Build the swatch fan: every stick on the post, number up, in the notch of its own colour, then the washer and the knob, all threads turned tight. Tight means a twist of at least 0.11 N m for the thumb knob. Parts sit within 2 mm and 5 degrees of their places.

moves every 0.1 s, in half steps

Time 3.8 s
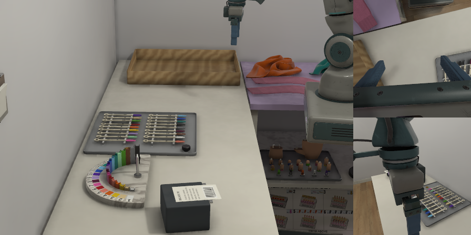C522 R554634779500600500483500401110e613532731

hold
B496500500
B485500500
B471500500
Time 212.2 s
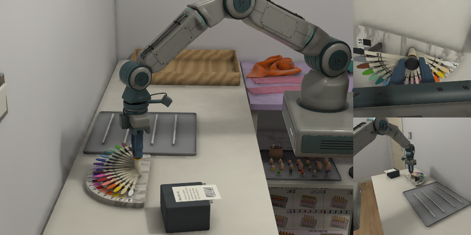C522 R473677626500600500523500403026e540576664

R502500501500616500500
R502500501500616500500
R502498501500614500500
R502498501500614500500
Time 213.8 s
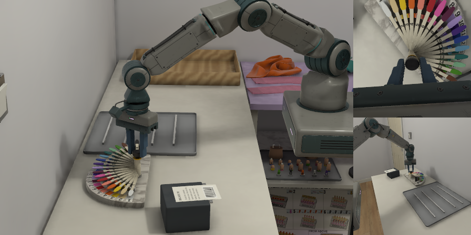C522 R474677626500600500415500552044e549577646

hold
hold
R499498502
R499492502
R500480500
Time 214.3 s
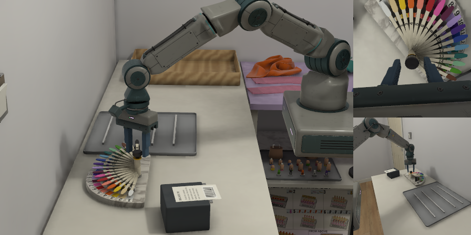C522 R474676626500600500415500552045e549577646

R502452501
R509426504
R536416517
R565420531
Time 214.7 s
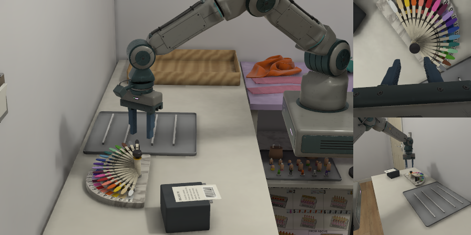C522 R479661628499600500415500552045e555568648

R591442546
R604468551
R581488540
R547496523
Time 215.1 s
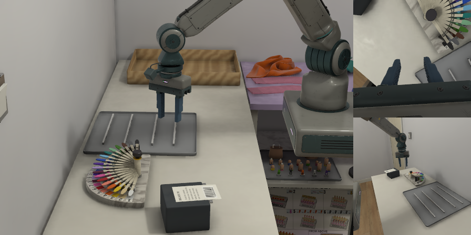C522 R497654637499600499415500552045e570551654

R518502509
hold
R502500501
hold
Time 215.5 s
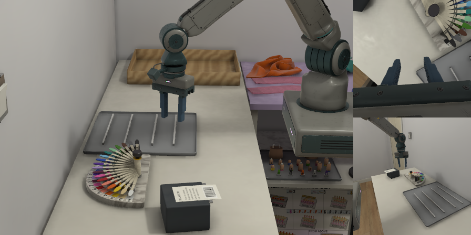C522 R498654637500600500415500552045e571549655

hold
hold
hold
hold
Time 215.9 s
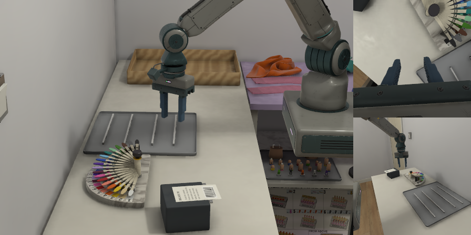C522 R498654638500600500415500552045e571549655

done
